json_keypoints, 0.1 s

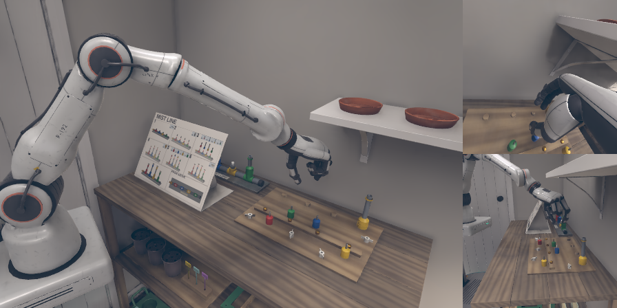R 808 -175 174, 23 6 -97, 93 -29 21, 42, tips 21 35 176, 34 98 178, 9 98 178, -14 57 94, -31 55 85. Base. Camera 109 -727 639, 52 74 -41, 82 -57 2
{"arm": {"points": [780.1, -182.3, 290.6, 779.2, -165.5, 167.8, 837.2, -183.9, 180.6], "thumb": [20.8, 34.7, 176.3], "index": [33.9, 98.1, 177.5], "middle": [8.9, 98.3, 177.9], "ring": [-14.0, 57.2, 93.5], "little": [-30.6, 55.2, 84.8]}, "base": [0.0, 0.0, 0.000]}

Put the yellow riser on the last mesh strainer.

{"arm": {"points": [786.7, -229.4, 284.5, 790.3, -211.7, 161.8, 848.3, -230.2, 176.9], "thumb": [20.4, 34.1, 176.4], "middle": [8.9, 98.5, 177.8], "ring": [-14.0, 57.3, 93.1], "little": [-30.2, 55.5, 84.0]}, "base": [-0.1, -0.1, 0.000]}
